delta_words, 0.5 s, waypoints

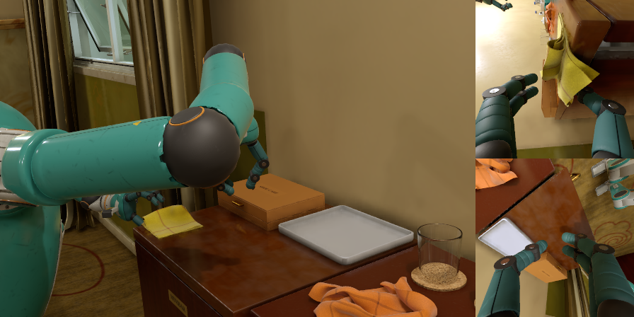R -19 308 970, 4 96 27, -100 5 -3, 22, tips 0 -20 145, 12 19 146, -12 19 147. L -252 503 1373, 87 7 -48, -4 100 8, 52, tips 0 35 146, 12 -34 146, -12 -34 147. Base. Camera 520, -2 26 97, 100 7 0

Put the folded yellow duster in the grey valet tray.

R right 0 close 1t500500500i500500500m500500500 L left 2 down 1 away 2 tipaway 0 close 18t500490500i500509500m500509500 B500500500
